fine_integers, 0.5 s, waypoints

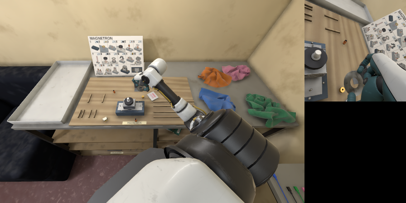R 474 -327 140, 2 0 -100, 97 24 2, 30, tips 16 16 108, 16 76 108, 6 45 62, -10 43 56, -22 42 51. Base. Head -41 53. Camera 48 -53 677, 45 -39 -80, -65 -76 0
47435,-32713,14023,19218,24645,146,3000,1579,1557,10800,1607,7633,10768,627,4482,6243,-1011,4261,5603,-2189,4168,5114,0,0,0,-7102,9264

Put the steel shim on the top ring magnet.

46469,-22805,15547,16211,26776,180,1451,1608,2323,10627,1720,6829,10506,627,4485,6234,-970,4126,5749,-2100,4033,5232,0,21,1,-6967,9223
